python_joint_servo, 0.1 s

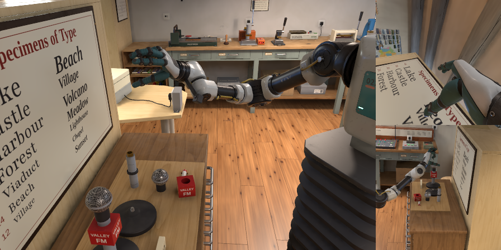R joints 7 55 113 22 5 -2, 552 -360 386, 100 -1 -9, 7 61 79, 96, tips 15 -12 123, 24 105 124, 6 106 125, -10 40 67, -21 39 60. Torso joints 433. Base. Camera 717 385 597, -35 -82 -45, -92 40 -3
arm.servo_j([0.130, 0.968, 1.970, 0.378, 0.093, -0.043])
arm.gripper.move(0.096)
arm.move_thumb(0.015, -0.012, 0.123)
arm.move_index(0.024, 0.105, 0.124)
arm.move_middle(0.006, 0.106, 0.125)
arm.move_ring(-0.010, 0.040, 0.067)
arm.move_little(-0.021, 0.039, 0.060)
torso.move(0.433)
base.move(0.000, 0.000, 0.000)

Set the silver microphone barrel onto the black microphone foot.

arm.servo_j([0.147, 0.907, 1.992, 0.644, -0.168, -0.045])
arm.move_index(0.023, 0.106, 0.124)
arm.move_ring(-0.010, 0.040, 0.066)
